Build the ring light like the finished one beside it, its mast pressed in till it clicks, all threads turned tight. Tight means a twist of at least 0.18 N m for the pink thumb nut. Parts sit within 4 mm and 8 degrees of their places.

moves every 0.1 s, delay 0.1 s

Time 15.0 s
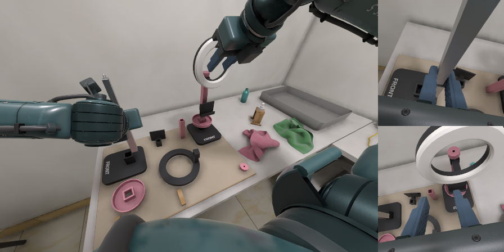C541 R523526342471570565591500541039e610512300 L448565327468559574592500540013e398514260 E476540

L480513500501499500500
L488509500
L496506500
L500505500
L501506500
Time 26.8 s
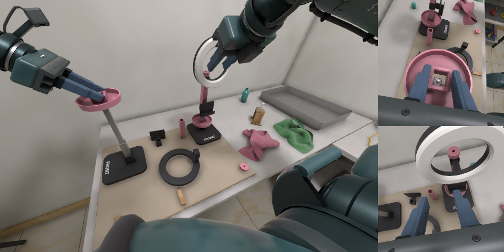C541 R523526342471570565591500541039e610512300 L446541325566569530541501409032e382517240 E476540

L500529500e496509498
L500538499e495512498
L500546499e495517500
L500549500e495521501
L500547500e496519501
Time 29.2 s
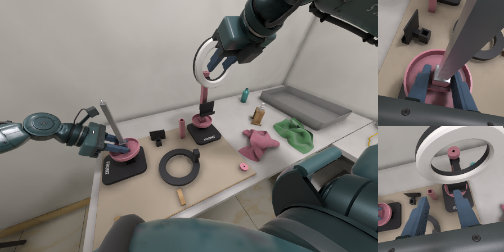C541 R523526342471570565591500541039e610512300 L446593326566569530541501409032e379539243 E476540

L500513499499500500518
hold
L500502500
hold
hold
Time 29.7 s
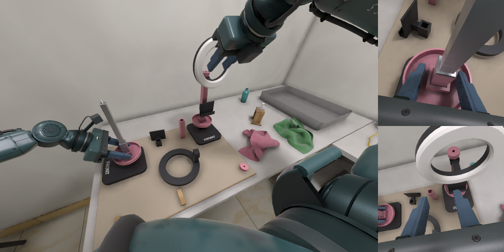C541 R523526342471570565591500541039e610512300 L446597326566569529541500409050e379541243 E476540

hold
L493492497
L485484494
L476476492500501500500
L472474494499501500470
L469478509497503499500
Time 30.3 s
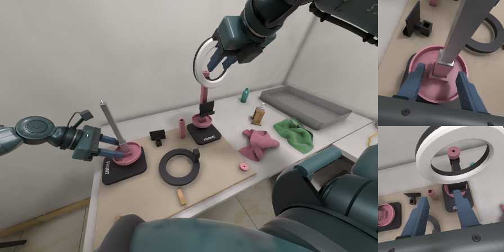C541 R523526342471570565591500541039e610512300 L438589323566569529540500408049e377538237 E476540

L472485526496505499500e512496527
L486492541495507499500
L503497549497507500500
L524506548500507500500
L540514542503506501500
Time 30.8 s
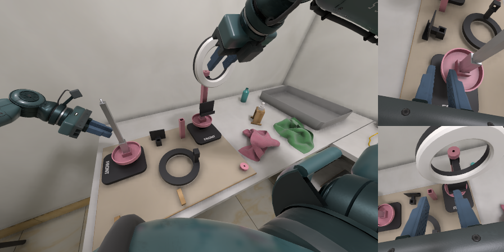C541 R523526342471570565591500541039e609512300 L431583341570570517530494405020e390539259 E476540

L544521530505504501500
L540526519505502501500e522512520
L531525511
L522519506
L511511503501500500500
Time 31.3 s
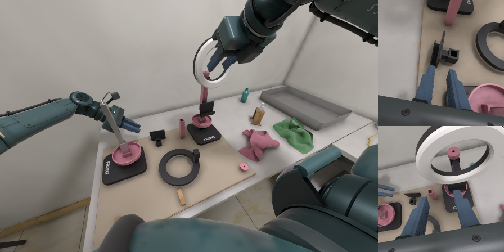C541 R523526342471570565591500541039e610512300 L451595353570570517524499403020e402546270 E476540

L504504501
hold
hold
hold
L504506502500499500500
L509511504500498499500
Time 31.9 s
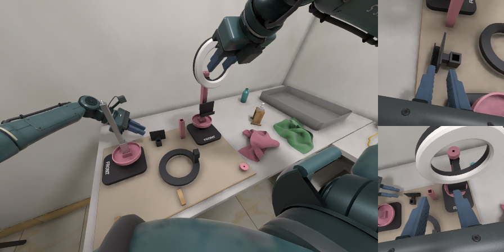C541 R523526342471570565591500541039e610512300 L453597354570569518525500403020e403547271 E476540

L514515505500499499500
L515515505
L513513503
L509509502
L505505501
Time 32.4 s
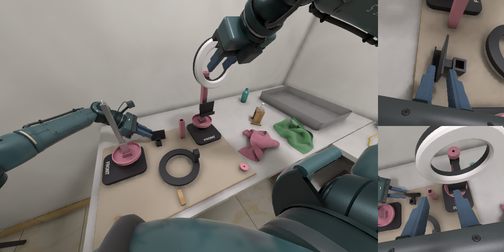C541 R523526342471570565591500541039e610512300 L459604356570569518526500403020e408552273 E476540

hold
hold
L500500500500500500480
hold
hold
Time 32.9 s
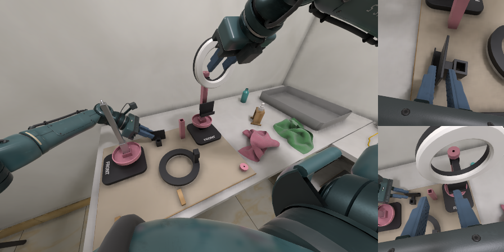C541 R523526342471570565591500541039e610512300 L460605356570569519526500403008e408552274 E476540

hold
hold
hold
R497508500500501498500 L500488500
R493517499501501496500 L499476501502501501500
R487527499502501495500 L496464503511508504500e493477498
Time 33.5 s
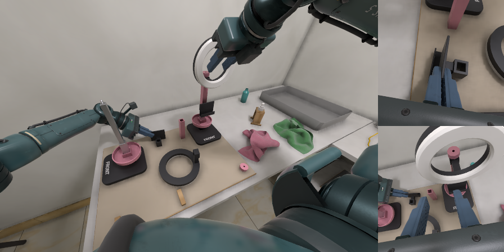C541 R522529342473571565592498540039e608511301 L460601356570569519526500403003e407549273 E476540

R482536501502502495500 L493457506520517508500
R475545500502502495500 L490454507528524513500
R470550499501501496500e466489522 L489456506532529517500
R467552499e461492524 L489457503532531520500
R469552502e461500526 L489457501531532521500
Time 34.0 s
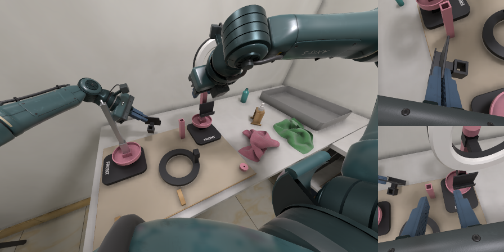C541 R510551342481571568592489537039e593506311 L456578359562574525482544412003e404536272 E476540

R474553508499499503500e470512525 L489457499529532522500
R480552516498498505500e481522521 L489458496527532523500
R488546522498498506500e494526515 L491458493525532525500
R494538524498499506500e502526510 L491459491524532526500
R498527522499499505500e505520505 L491460488523532527500
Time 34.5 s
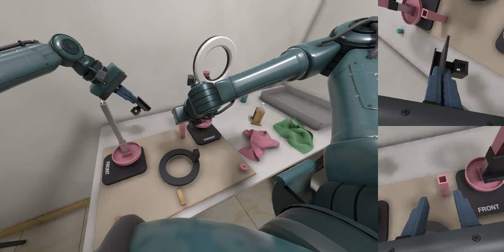C541 R499578349475571566592496540039e583516322 L450556357544583533421554471003e402521267 E476540

R499519518499499503500 L490462487522532527500
R500509510 L491464485520532528500e495475484
R500503503500500501500 L491467484518532529500e495475483
L491470482517532530500
L491473481515533531500
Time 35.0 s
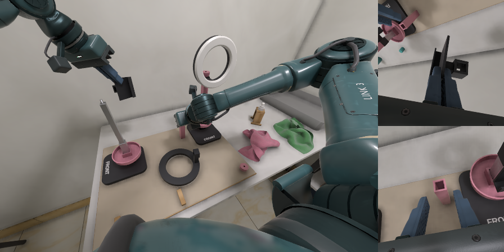C541 R498585355471571565591500541039e584520322 L445536349522586546408503538003e399509258 E476540

L491478480513533532500
L492481479512533532500e492487480
L492485478510533533500e491488479
L491488477508534534500e491491480
L491492477505534535500
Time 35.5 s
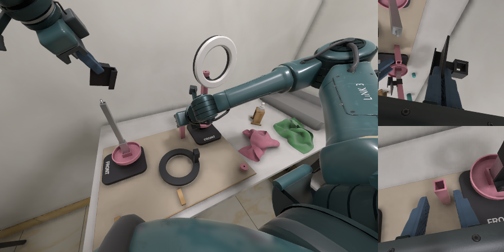C541 R498585355471571565591500541039e584520322 L441525337503581558462447576003e394502248 E476540

L492495477503533536500
L493498477501533536500
L492501478500532537500e494495483
L491504479497531538500e495495484
L493506481495530537500e497496488
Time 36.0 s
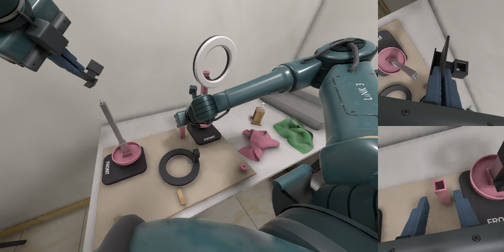C541 R498585355471571565591500541039e584520322 L436524325486575564549449570003e391500239 E476540

L495508485494527534500e498497492
L495510489494523530500e499497495
L497509494495517523500
L498508497496511517500
L499505499498506509500
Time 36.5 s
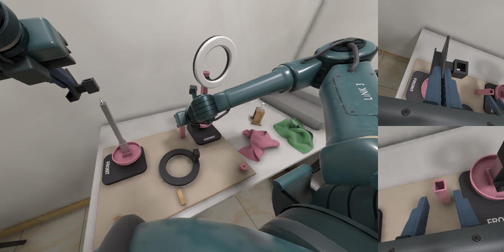C541 R498585355471571565591500541039e584520322 L434528319473570566590495543003e390499237 E476540

hold
L500500500500500500500
hold
hold
R499506505500501500500 L505500498501500501500
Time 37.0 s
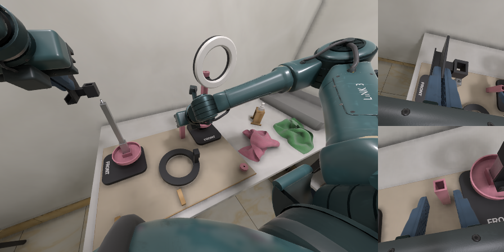C541 R498585355471571565591500541039e584520322 L433529318471570566592500540003e390499237 E476540

R497512511 L509501496
R495517515 L511501495501500501500
R493517516 L510501495
R494515513 L506503497
R496510509 L502506499
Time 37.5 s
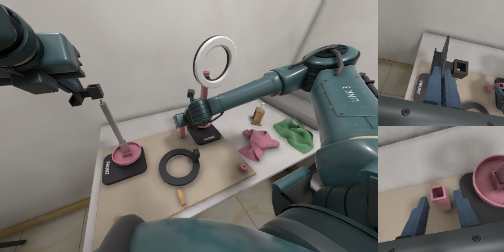C541 R496592362472571565592500540039e580524325 L438530316470568567592501540003e392497238 E476540

R498505504 L500509500
L500510500
R500500500 L500512500
L500512500
L500508500
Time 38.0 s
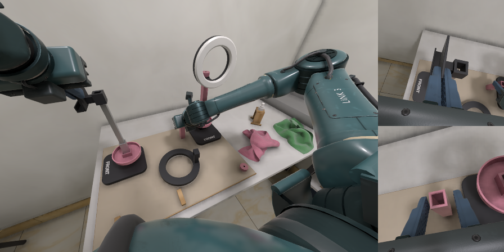C541 R495594363472571565592500540039e579525326 L438535316470568567591501540003e391499239 E476540

L500503500500500500500
hold
hold
R500500500500500500461 L500511500
L500525500e498506504
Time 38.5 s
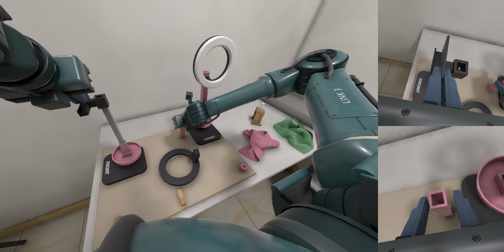C541 R495594363472571565592500540037e579525326 L438538316470568567591501540003e391500240 E476540

L500539500e497510507
L500548499
L500551499
L500550499
L501541499
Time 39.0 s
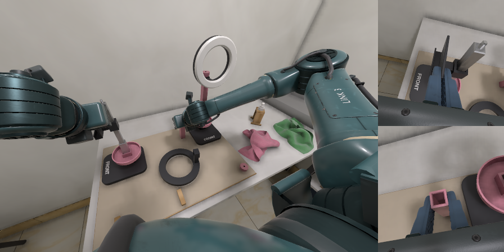C541 R495594363472571565592500540021e579525326 L438563316470568567591501541003e389509246 E476540

L501530499
L501520499
L500515499499500500517
L500508499
hold
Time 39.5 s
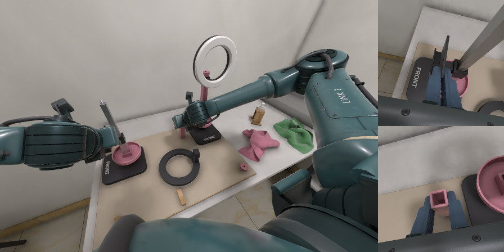C541 R495594363472571565592500540021e579525326 L438574316470568567591501541013e389515250 E476540

hold
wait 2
L500500500
R500498500 L501499499
R500490500e500492498 L503493493
R499481500e501486496 L506485486
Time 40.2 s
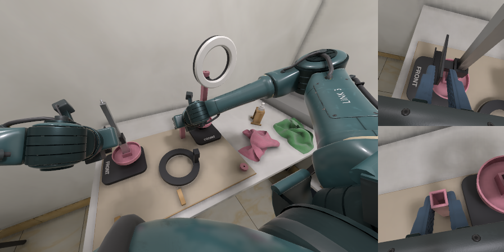C541 R495593363472571565592500540021e579524325 L438573316470568566591501541020e389514250 E476540

R494480497 L508479481501499498500e501485490
R488483495500500499500 L509478480502497495500
R477481490501500497500 L505482484504491486500
R466478486501499496500 L501488490506485477500
R458470482501499496500e457477501 L497491494506479469500
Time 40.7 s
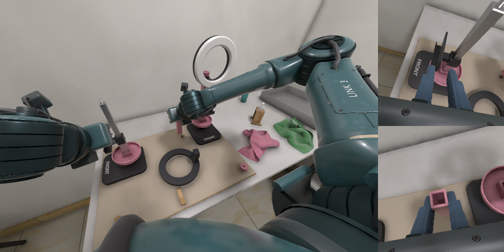C541 R487582360473571565592497540021e570516326 L442563307474569567586486548020e386510243 E476540

R457462481501499496500e456473496 L496492496506476465522
R462453481500499497500e464472491 L495493497505474463500
R469446483500499498500e474473488 L495494498503473462500
R476441485500499499500e482472485 L494495498501472462500
R480438486 L493496498499471463500
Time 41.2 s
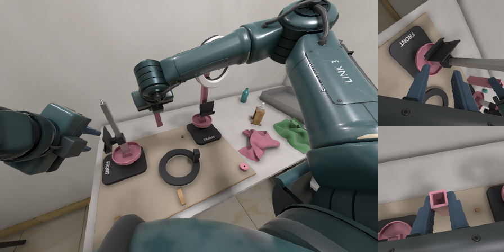C541 R468558351477572566591492541021e553501321 L439559305492575565529439574042e378519231 E476540

R482438485 L492497498497472464500
R482439483500500501500 L491498498495472464500
R477443480500501502500 L490500498492472464500e493511478
R472449476499501504500 L490501497490472465500
R469461475499501504500 L489503497489472465500
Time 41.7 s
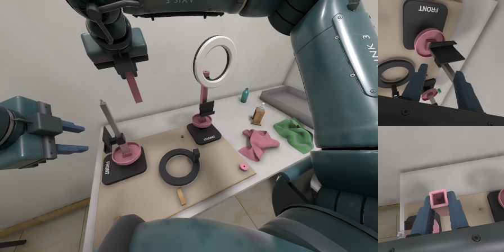C541 R456526341476572565591494541021e543490312 L435558304512580559448454572042e373527219 E476540

R470474476500501504500 L487504497487473466500
R475489481500501504500 L485506497485473467500
R483499487 L484508496484473467500
R491503494500500502500 L483510495482474468500
L481512495480475469500
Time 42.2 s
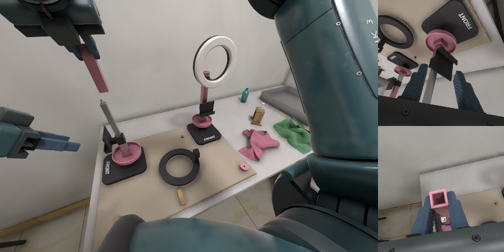C541 R444517331472571565592500540021e533487306 L427562302536579549409518537042e372534209 E476540

L479515495479475470500
L476518494478475471500
L474520493476475471500e501506488
L474521493474476472500
L474522493473476473500
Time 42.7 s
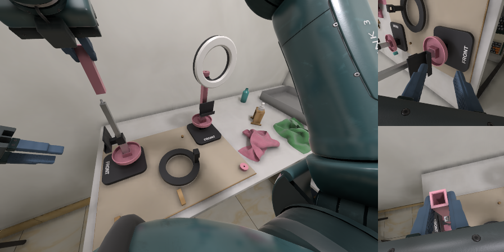C541 R443517331471570565592500540021e533487306 L414571298558571540432569476042e372539202 E476540

L475524492471476474500
L476523492469477476500
L478522493467478477500
L482521494465479478500
L487520494465480480500e499502513
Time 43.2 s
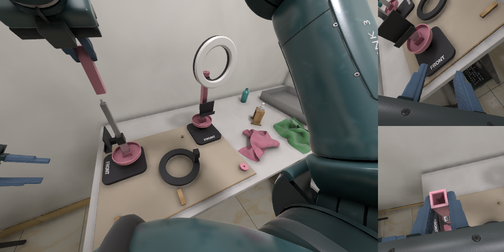C541 R443517331472570565592500540021e533487306 L401583294574560531488557418042e371543204 E476540

L493518496467483483500e499501515
L499515498471486486500e500503513
L504512499477490490500e500504511
L506508500483493493500e500501509
L505504500491497496500
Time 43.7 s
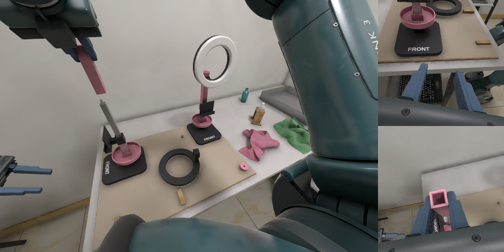C541 R443517331472570565592500540021e533487306 L400591293583552522522506403042e371544211 E476540

L502501500497499499500
L500500500
hold
hold
R500501496500500499500
R500503491
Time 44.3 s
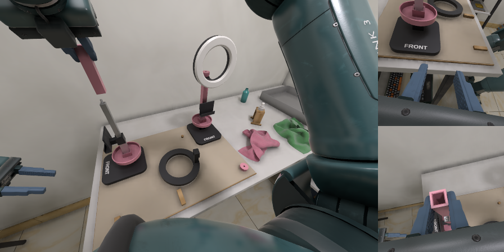C541 R443517331472570565592500540021e532487306 L401592293583552520524500403042e371544211 E476540

R500503489e499495495
R500503491
R500505495
R499507499
R500508500
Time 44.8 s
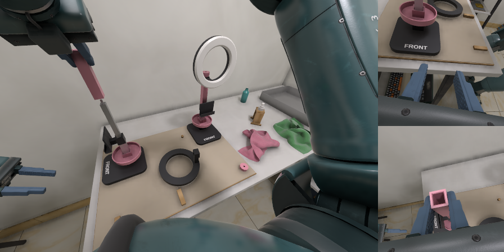C541 R443520327472571565592499540021e532486305 L400592293583552521524500403042e371544211 E476540

R500510500
R500512500
R500512500
R500508500
hold
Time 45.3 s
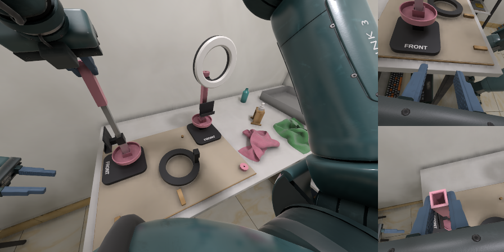C541 R443525327472570565592499540021e532488306 L401592293583552520524500403042e371544211 E476540

hold
hold
R500509500
R500520500
R500532500
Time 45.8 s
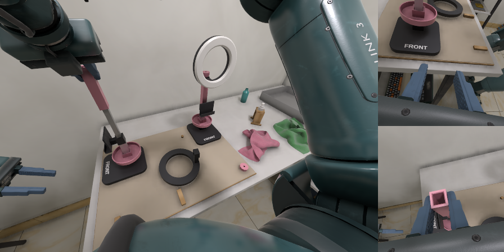C541 R443530327472571565592499540021e532489307 L401592293583552520524500403042e371544211 E476540

R500539500
R500542500
R500539500
R500531499
R500522499
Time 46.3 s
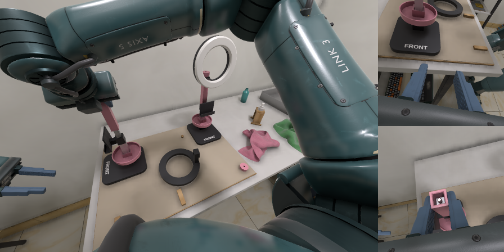C541 R443550327472571565592499540021e529495312 L401592293583552520524500403042e371544211 E476540

R500516500
R500512500500500500518e497502500
R500507500
hold
hold
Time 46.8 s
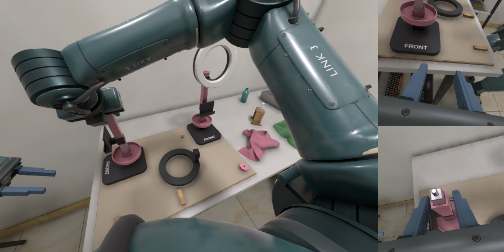C541 R443555327472570565592499540039e528497312 L401592293583552520524500403042e371544211 E476540

hold
hold
R503492493 L506500498501501498500
R507484486 L515500495503502497500
R509480481 L528501493504502496500
R512480480499500499500 L540503492505502494500
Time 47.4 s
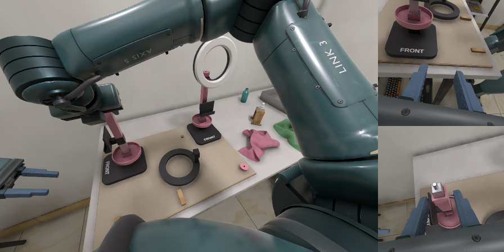C541 R446550322472570565592500540039e530493311 L407592291585548520522503402042e371544209 E476540

R521488483496499497500 L552504492506503493500
R533497488493498495506 L560503491506504493500
R547507492490497493500 L565499493505503493500
R556514494487497491500e547505514 L566496494504502494500
R560521495485496489500e551512515 L566494496504502495500e501513510
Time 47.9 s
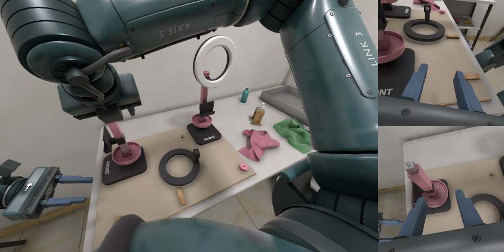C541 R466550315477582553590497544045e546492314 L439593287592535520517510402042e372548208 E476540

R561525497483496489500e552519515 L566492498503502496500e502518515
R560529500482496488500e552526514 L565489500502501497500e503517523
R560532502481496488500e550529510 L565486503
R558535504481496488500 L564486507
R556536506481496488500 L563486511500500501500
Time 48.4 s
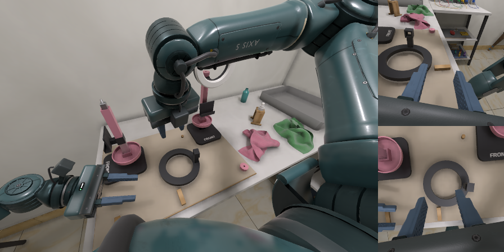C541 R498565315493597522585494553045e574506321 L474587288593530519516512402042e374555223 E476540

R555536507481497488500 L560488518498499502500
R555535509482497489500 L555491526496498504500
R555534510484498490500 L544500538494497507500
R556532510485498491500e534525487 L530508549493496510500
R556530510485498491500e531521485 L515514552493495510500
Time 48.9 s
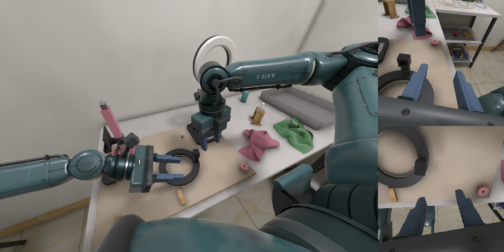C541 R528584319512599489581497558045e596523317 L500584304590540519518506402042e389542257 E476540

R554528510486498491500 L505517547493495509500
R548526507488498492500 L501517536495496507500
R541524505489498493500 L502514525497497505500
R530520502491499494500 L502508513
R520516499493499495500
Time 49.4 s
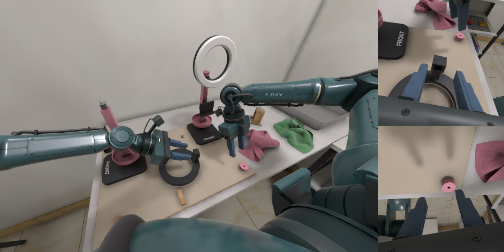C541 R552598323525591467579500561045e605532311 L503592321583551520524500403042e399539268 E476540

R510509498496499497500
R503503499
hold
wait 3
R499500501
hold
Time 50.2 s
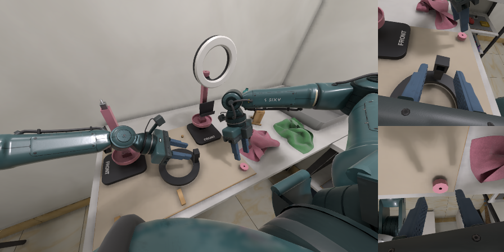C541 R555600322528589465579500562045e606533312 L503592321583551521524500403042e399539268 E476540

hold
hold
L507504501500501500500
L514509502
L519512503500501499500
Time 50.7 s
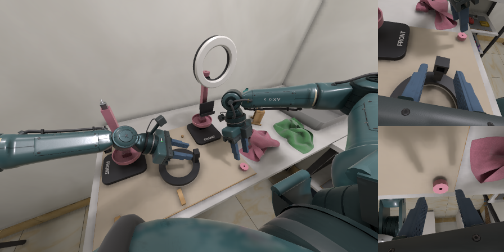C541 R554600322528589465579500562045e606533312 L506593322584551520523500403042e402540270 E476540

L519512503
L516510503
L512507503
L506503502
L502501500
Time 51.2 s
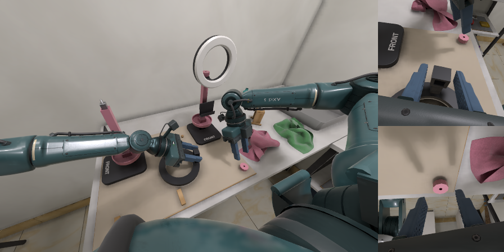C541 R554600322528589465579500562045e605533312 L513598323584550520523500403042e408544274 E476540

hold
L500500500500500500460
L500500500500500500460
L500500500500500500460
hold
hold
